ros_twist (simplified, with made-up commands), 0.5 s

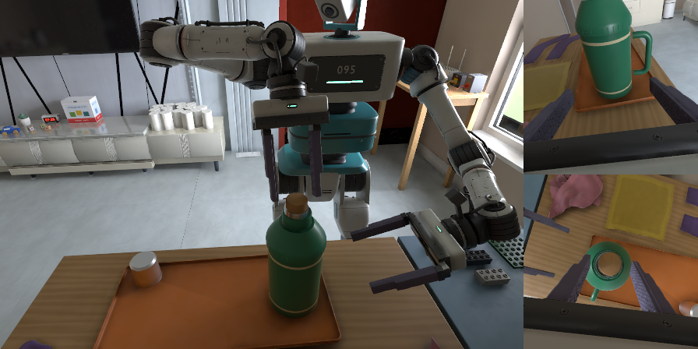R 522 -176 298, 41 6 -91, 14 -99 0, 68. L 530 -22 124, -1 -93 -37, -100 1 0, 128. Base. Camera 958 -239 608, -85 0 -53, 2 100 -3

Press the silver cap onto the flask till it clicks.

right_twist: {linear: {x: -0.065, y: -0.139, z: 0.001}, angular: {x: 0.00, y: 0.02, z: -0.22}}
right_gripper: {position: 0.092}
left_twist: {linear: {x: 0.000, y: 0.000, z: 0.000}, angular: {x: 0.00, y: 0.00, z: 0.00}}
left_gripper: {position: 0.128}
cmd_vel: {linear: {x: 0.000, y: 0.000}, angular: {z: 0.000}}
